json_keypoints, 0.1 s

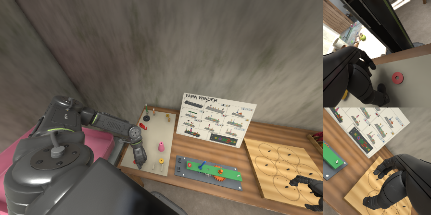R 402 -370 211, 0 0 -100, 91 42 0, 48, tips 13 9 105, 20 70 105, 6 70 105, -9 34 55, -18 33 50. L 244 256 27, 0 1 -100, 66 75 0, 21, tips 14 -16 91, 14 -62 91, 5 -37 62, -8 -34 56, -18 -33 49. Base. Camera 123 39 699, 61 34 -72, 49 -87 0
{"right": {"points": [402.0, -370.4, 331.2, 371.2, -384.3, 211.1, 433.0, -355.8, 211.2], "thumb": [12.8, 9.0, 104.6], "index": [19.6, 69.6, 105.3], "middle": [5.8, 69.8, 105.3], "ring": [-8.6, 33.5, 55.3], "little": [-18.2, 32.5, 49.8]}, "left": {"points": [244.0, 255.1, 146.7, 257.2, 271.1, 26.8, 230.6, 240.5, 26.6], "thumb": [13.7, -16.4, 90.8], "index": [13.6, -62.2, 91.2], "middle": [5.1, -36.9, 62.1], "ring": [-7.9, -34.0, 55.6], "little": [-18.2, -32.9, 49.5]}, "base": [0.0, 0.0, 0.000]}

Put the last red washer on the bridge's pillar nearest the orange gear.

{"right": {"points": [402.0, -370.2, 331.2, 371.2, -384.1, 211.1, 432.9, -355.7, 211.3], "thumb": [12.7, 9.3, 104.6], "index": [19.5, 69.1, 105.3], "middle": [5.8, 69.2, 105.4], "ring": [-8.6, 33.6, 54.9], "little": [-17.9, 32.6, 49.8]}, "left": {"points": [232.4, 281.2, 134.3, 247.1, 296.3, 14.4, 217.4, 267.7, 14.3], "index": [13.5, -62.2, 91.3], "middle": [5.2, -36.9, 62.2], "ring": [-7.9, -34.1, 55.6], "little": [-18.1, -32.9, 49.5]}, "base": [0.0, 0.1, 0.000]}
